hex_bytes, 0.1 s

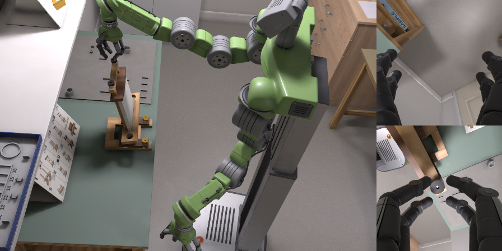R -206 1137 1342, 2 100 1, -92 2 39, 21, tips 18 -18 147, 18 18 147, -18 18 147, -18 -18 146. L 112 1429 656, 0 100 0, 79 0 -62, 124, tips 19 71 146, 18 -70 147, -18 -70 147, -18 70 147. Base. Camera 1579, 7 76 65, 100 -10 0

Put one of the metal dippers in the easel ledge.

77C7F37D37EF7F179DBDE8007BA80080084680080084C8008007B7801800800800800800800034800800800800800800800800800800800800800800800
